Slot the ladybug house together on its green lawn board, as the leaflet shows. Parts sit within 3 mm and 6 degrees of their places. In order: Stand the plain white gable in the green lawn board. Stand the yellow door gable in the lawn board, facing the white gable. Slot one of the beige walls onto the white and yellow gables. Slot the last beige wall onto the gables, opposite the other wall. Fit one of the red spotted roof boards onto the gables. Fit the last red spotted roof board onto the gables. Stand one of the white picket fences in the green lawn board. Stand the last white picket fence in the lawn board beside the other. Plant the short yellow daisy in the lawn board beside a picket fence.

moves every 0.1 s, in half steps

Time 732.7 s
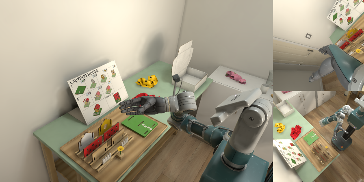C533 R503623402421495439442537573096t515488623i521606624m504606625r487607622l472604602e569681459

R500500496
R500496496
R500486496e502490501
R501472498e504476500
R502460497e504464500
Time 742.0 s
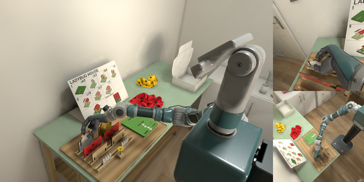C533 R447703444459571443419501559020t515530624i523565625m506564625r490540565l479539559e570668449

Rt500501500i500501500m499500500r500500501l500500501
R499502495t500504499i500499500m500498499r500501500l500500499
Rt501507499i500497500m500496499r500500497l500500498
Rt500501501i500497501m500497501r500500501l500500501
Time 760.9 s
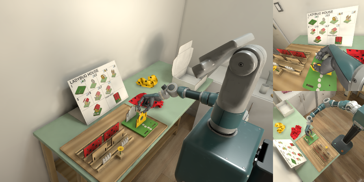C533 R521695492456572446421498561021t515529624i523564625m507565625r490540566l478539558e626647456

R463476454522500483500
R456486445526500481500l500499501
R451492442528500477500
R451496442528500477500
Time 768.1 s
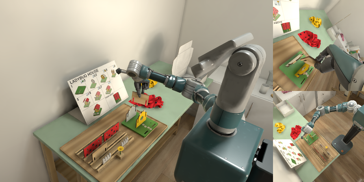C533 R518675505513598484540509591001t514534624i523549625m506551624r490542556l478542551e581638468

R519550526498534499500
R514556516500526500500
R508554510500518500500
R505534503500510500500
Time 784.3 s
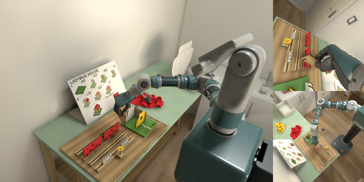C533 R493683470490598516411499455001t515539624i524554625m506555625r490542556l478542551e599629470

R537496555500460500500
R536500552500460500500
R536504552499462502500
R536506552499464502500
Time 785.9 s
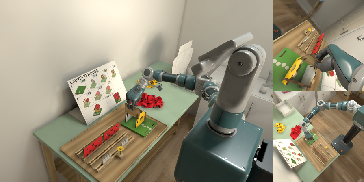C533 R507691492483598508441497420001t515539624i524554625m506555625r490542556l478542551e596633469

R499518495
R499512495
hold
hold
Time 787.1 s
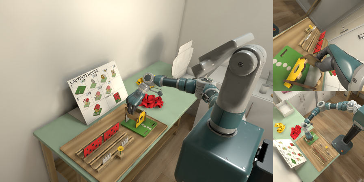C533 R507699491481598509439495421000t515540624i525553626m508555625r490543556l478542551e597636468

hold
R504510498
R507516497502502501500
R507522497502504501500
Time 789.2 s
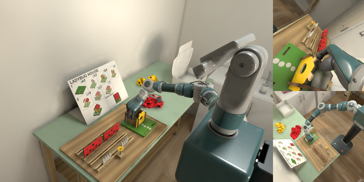C533 R507710492480598506436492423000t515540623i524553625m508555625r490543556l478542551e594641467

R499522502
R499522502
hold
R499522502499500497500
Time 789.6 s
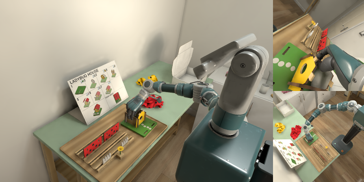C533 R507710492480598507436492423000t515540623i524553625m508555625r490543556l478542551e593641467

hold
hold
R497514501t504529486i496485493m497486493
R496508502t501510496i499495498m499495498
R496504502t500499500i500501500m501500500
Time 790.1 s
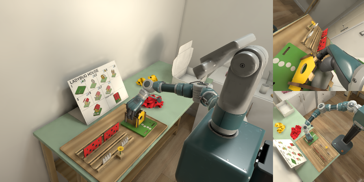C533 R507710492481598506437492423000t514540623i524554626m507556625r490543556l478542551e593641467

R495500501i500501500m501501500
Rt500498500i500501500
R499496497t500498499i500501499m500502499
Rt500495500i500506499m500505499r500499501l500499501
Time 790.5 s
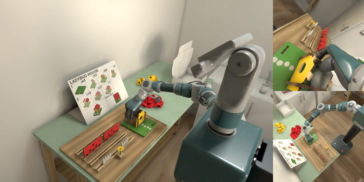C533 R506710493481598506436493423005t515537623i524556626m508558625r490543556l478542551e593641467

Rt500494501i500507500m499506500r500498504l500500503
Ri500505500m499503500r500499504l500499504
Rr500497504l501498506
R502496497m499499500r500499506
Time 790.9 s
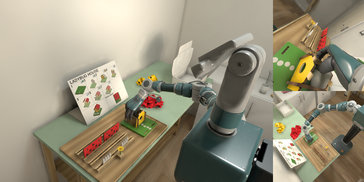C533 R506710492481598506436493423016t514531624i524562625m507563625r490541561l478541555e593641467

R507480497l500500502
R511462502t501503500i500498500m499498500r500501504l501499502
R517454510500498496500t501503499i499500500m499500500
R523456523499494490500t501507498i499498499m500498499r500500499l501500500
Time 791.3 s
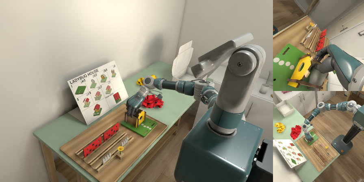C533 R508704493482598506437493423014t515533624i524562625m506562625r490540566l479539559e595638468

R531466542498492487500t501508498i499496499m500497499r500500497l500500497
R533480553499490486500t500508498m500496499l501500497
R533498553500490484500t499496502i500501501m500500501r500500501l500500502
R530512547499492486500t499498502i501498501m500498501l500500503
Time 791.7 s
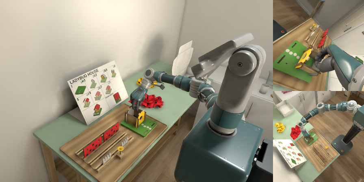C533 R515699504492600505442499419004t515540623i523559625m506559624r490540564l479539557e588635469

R519510526499496490500t500499502m500497501
R507502507t500504500i500495500r500500501
R504498498t500505500i500495500m500495500
Rt500505500i500495500m500495500
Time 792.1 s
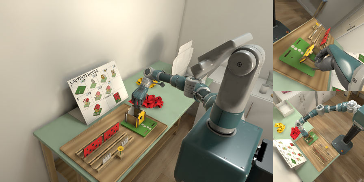C533 R518701508496600504443501418000t515540624i524555625m506555625r490540566l479539559e583635469

Rt500503500i500495500m500495500
Rt500503499i499498499m500499499
R500504496t501508497i499496498m500497498r500501498l500500498
R499512495r500500497l501500497
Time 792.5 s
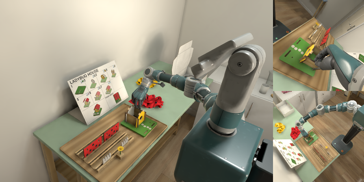C533 R518701508496600504443501418000t515543624i524552625m506552625r490540566l479539559e583635469

R499518495t500504499i500498500m500498500r500500497
R499518495r500500497l501500497
R500518496t500506498i499497499l500501498
R499520497t501507498m500499500r500501498
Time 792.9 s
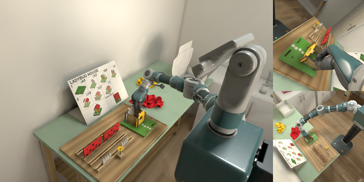C533 R518704508495600504443501418000t515543624i524551625m506550624r490540562l479539555e581637468

R500522500i499497499r500501498l500501499
Rm500499500
hold
hold
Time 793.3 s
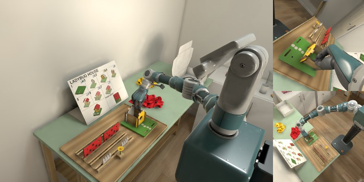C533 R518704508495600504443501418000t515543624i524552626m506550624r490541560l479540554e579637468

R499502495e506494501
R496484491501504498500e522486506
R489468484503512499500e537484508
R484458476504520500500e548482506
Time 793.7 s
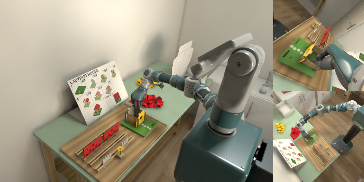C533 R516702507496600505440502420000t515544624i524552626m506551625r490541560l479540554e584635469

R479462466506528501500t500504498i499499499m500500499r500500501l500500501
R473472460506534501500t500499499i499501499m500501500r500499503l500500502
R468480460506536501500t500493500i501507500m500506500r500498504l500500503
R467486459505538503500t500495500i500503500m500503500l500500502
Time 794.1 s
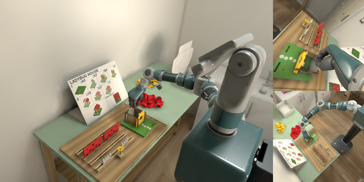C533 R511695501498599510423505436000t515542624i524554625m506553625r490540563l478540556e595632470

R466490456507538504500t500493501i500506501m500506501r500500502l500500502
R466492456508538502500i500502500r500500502
R465492458506540501500t500495500i500504500m500504500
R465494458506540501500t500498500i500502500r500501501l501499502
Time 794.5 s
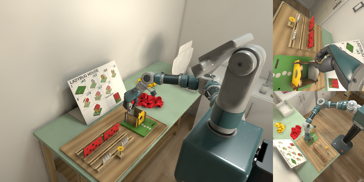C533 R503694492500599516408506460009t515535624i524559625m506559625r490539565l478540558e600630470

R465496458506540501500t500497500i500503500m500503500
R466498456506538501500i500502500l500499501e486492503
R464498455506538501500t500497500i500503500m500503500e479494504
R463498457508540502500
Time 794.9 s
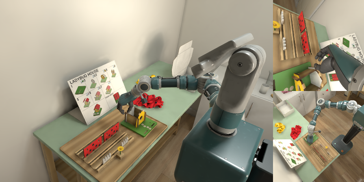C533 R496693484504598520401507487015t515532624i524562625m506562625r490540566l479539560e597628470

R465502458508540502500t500497500i500503500m500502500
R465502458506540501500m500502500
R464504459506540501500i500501500
R464504459508540502500
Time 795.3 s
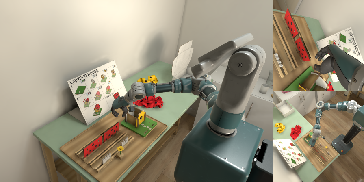C533 R489694476510597523402506516020t515529624i524565625m506565625r490540566l478539560e589631470

R464508459509540501500
R467510459507540500500
R467518461506538501500
R469524462506536501500
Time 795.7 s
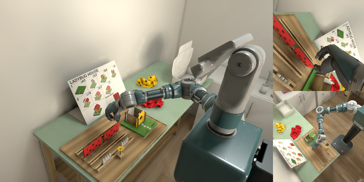C533 R481697468516596525410504544020t515529624i524564625m506565625r490540566l478539560e576637467

R473532467506530501500
R478534475506524501500e450524479
R489524484504514500500e471512487
hold
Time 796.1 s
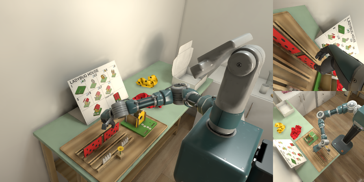C533 R477703463519595525419501559020t515529624i524564625m506565625r490540566l478539560e566642463

hold
hold
R502514504498500499500
R505530510497500501500t500501500i500499500
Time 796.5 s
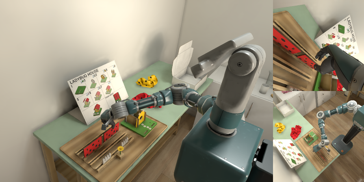C533 R477704463520595525419501559020t515529624i524564625m506565625r490540566l478539560e566643463

R508534510m500499500
R507530507t500502500i500498500m500498500
R506524506500500500500t500504499
R505520503t501509498i499495499m500496499r500500498l501500498
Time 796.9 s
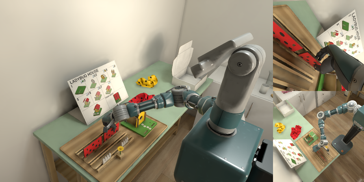C533 R478711465519595524419502559017t515531624i524563626m506563625r490540566l478539560e567645463

R503512502t500501500i500499500m500499500r499500500l501500500
R501504498t500498501
Rr500500501l500500501
Rt500500501i500498500m500498500
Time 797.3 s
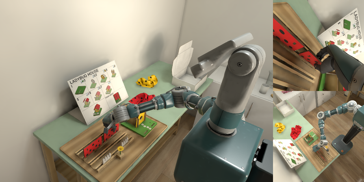C533 R479712466519595524419502559014t515533624i524561625m506562625r490540566l479539560e568646463

Rt500505500i500495500m500496500
Rt500506500i500495500m500495500
Rt500506500i500495500m500496500
Rt500505500i500494500m500495500
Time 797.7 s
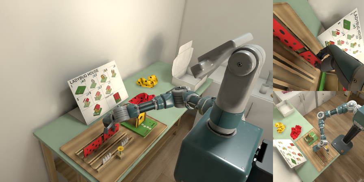C533 R479712466519595524419502559005t515537625i524557626m506557625r490540566l479539560e568646463

Rt500501500i500497500m500495500
Rt500504499m500499500
Rt501511496i499496498m500498498r500500499l500500499
Rt502518494i498493497m500496497r500500497l500500497
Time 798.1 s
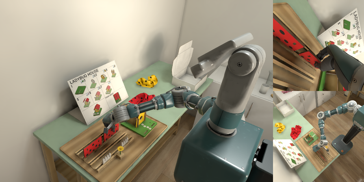C533 R479712466519595524419502559003t515538625i524555626m506556626r490540566l479539559e568646463

Rt502520492i498491496m499493496l501500497
Rr500500497
Rt502518493i498490496m499492496r500500497l501501498
Rl500500498
Rr500500497l500500498
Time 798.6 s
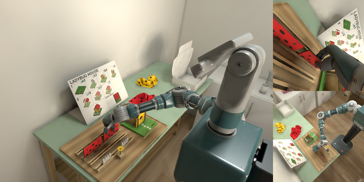C533 R479712466519595524419502559001t515540624i525555626m506556625r490540561l479540555e568646463

Rr500500497l500500498
R501494498
R501478498501496498500r500501498l500501498
R503458499500492496500
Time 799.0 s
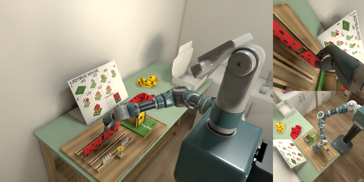C533 R479709466520595524418502558001t515540624i525555626m506556625r491541558l479540553e568645463

R506448501501488491500
R509446505503482488500r499501499l500501499e504458516
R512448512503474483500e508456517
R516452517504470479500
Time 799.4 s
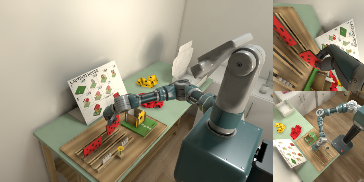C533 R481699469525592529411510545001t515540624i525555626m506556625r490542557l478541552e570637466

R521458520504468479500r500501499l500501499
R524460522504468479500
R528462524504468479500
R528466527504468479500
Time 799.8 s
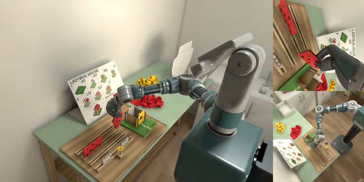C533 R487690474531587538406524523001t515540624i525555626m506556625r490542556l478542551e574631469

R529472529505466477500
R531474530505466477500
R532476531504468479500
R534478532504468479500
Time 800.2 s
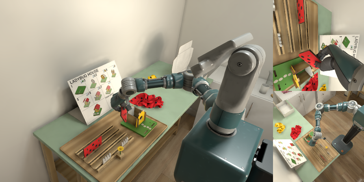C533 R493685482534581549408538501001t515540624i525555626m506556625r490542556l478542551e579625470

R536480534504468479500
R536484534505468477500
R537488535505468477500
R536490534504468479500e517482503
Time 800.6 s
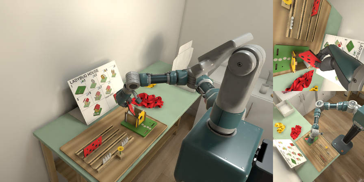C533 R501682490534574559417553481001t515540624i525555626m506556625r490542556l478542551e584622471

R537494535504468479500
R537496535504468479500
R539504536505468477500
R536508534505466477500
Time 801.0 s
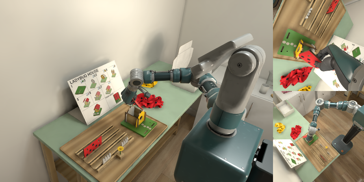C533 R509682499530567568433566465001t515540624i525555626m506556625r490542556l478542551e588620472

R535516531505466477500
R532524529504468479500
R527534521504470479500
R523542516503470480500
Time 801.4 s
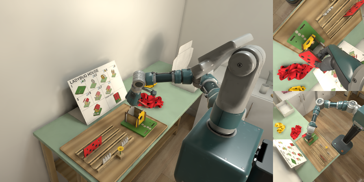C533 R515688505523561576454575453001t515540624i525555626m506556625r490542556l478542551e590620472

R514550508503474483500
R508550502503482488500i497489496r500501500
R504532498502490492500
hold
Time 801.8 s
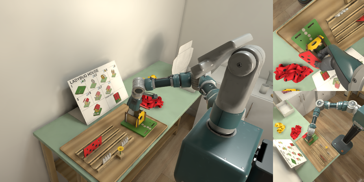C533 R516696506518558579466579449001t515540624i524555626m506556625r490543556l478542551e589624471

hold
hold
R499504495497500498500
R496508491494498494500
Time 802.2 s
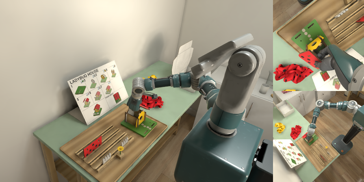C533 R516697506519559578467579448001t515540624i524555626m506556625r490543556l478542551e589624471

R495508490495496492500e484496500
R497506493
R497504493
R497504493
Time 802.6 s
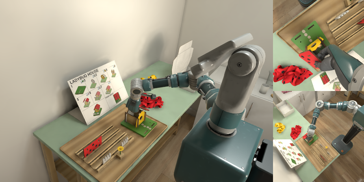C533 R515699505519560578470579446001t515539624i524555626m506555625r490543556l478542551e586623471

R496504495502504504500
R493504496505506508500
R495502497505504508500
hold
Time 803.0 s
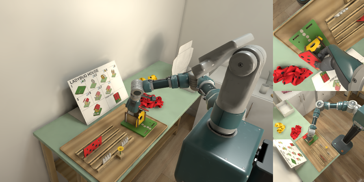C533 R515699505519559579465579450001t515539625i524554626m506555625r490543556l478542551e586624471

R498502496
hold
hold
R500502493
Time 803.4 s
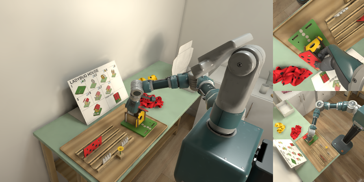C533 R514700505519559579465579449001t515539625i524554626m506555625r490543556l478542551e586624471

R499506490502502501500
R497510489
R497510489
hold
